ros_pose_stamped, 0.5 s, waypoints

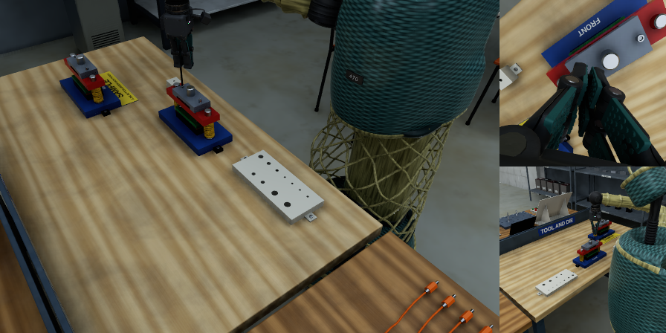R 564 -336 1034, 0 0 -100, 82 58 0, 4. Base. Camera 1162 624 1632, -50 -56 -67, -75 66 1
pose: {position: {x: 0.5635, y: -0.3357, z: 1.0336}, orientation: {x: -0.459, y: -0.888, z: 0.000, w: 0.003}}
gripper: {position: 0.0038}
base: {forward: 0.0000, left: 0.0000, turn_left: 0.000}

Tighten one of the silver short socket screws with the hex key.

pose: {position: {x: 0.5751, y: -0.3347, z: 1.0332}, orientation: {x: -0.838, y: -0.546, z: -0.002, w: -0.001}}
gripper: {position: 0.0000}
